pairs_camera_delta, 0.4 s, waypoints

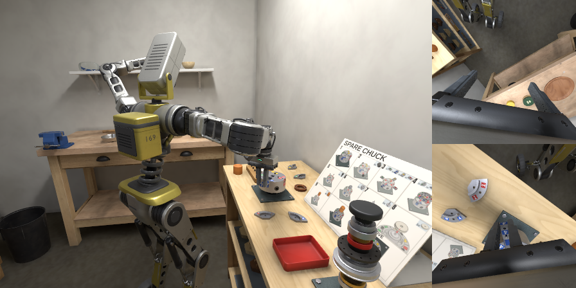R 189 158 919, 3 96 28, -79 -15 60, 17. L -316 -291 1359, 2 96 28, -78 -16 60, 110. Base. Camera 509, -3 -96 -28

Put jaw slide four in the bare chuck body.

R: position x=+5 y=-2 z=+2 rotation rx=+0.1 ry=+0.1 rz=-0.1 grip=-17 | L: position x=-1 y=+0 z=+0 | base forward=+0 left=+0 turn_left=+0.0
